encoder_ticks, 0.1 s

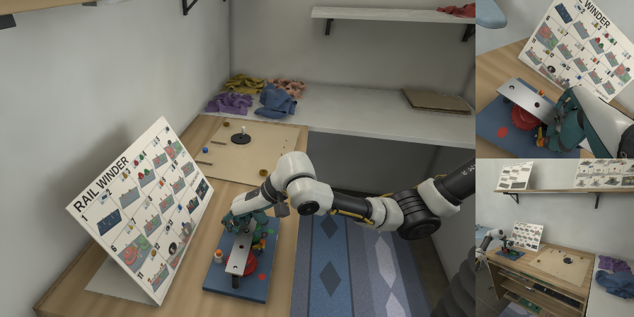R joints 24 14 94 1 -82 24, 550 -353 74, 1 3 -100, 91 -42 -1, 22, tips 17 21 107, 17 71 108, 6 45 63, -10 42 56, -22 41 51. Torso joints 345. Base. Camera 684 162 642, -18 -82 -54, -98 21 0
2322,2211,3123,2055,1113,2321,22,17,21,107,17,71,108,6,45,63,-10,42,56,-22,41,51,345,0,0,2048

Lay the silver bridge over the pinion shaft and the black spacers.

2320,2210,3118,2052,1120,2320,7,18,28,105,18,63,105,6,45,63,-11,42,57,-21,41,51,345,0,0,2048
